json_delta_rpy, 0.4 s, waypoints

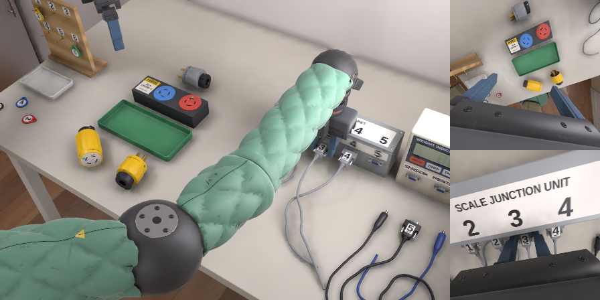R 1025 -6 847, 0 1 -100, 59 -81 0, 31. L 668 296 1068, 0 0 -100, 0 -100 0, 110. Camera 608 -632 1659, 20 64 -74, 94 -35 -5

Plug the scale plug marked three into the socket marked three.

{"right": {"position": {"x": 4.4, "y": 2.3, "z": 0.7}, "rotation": {"roll": 0.1, "pitch": 0.2, "yaw": -0.2}, "grip": 0.19}, "left": {"position": {"x": 0.2, "y": 0.5, "z": -0.3}}}
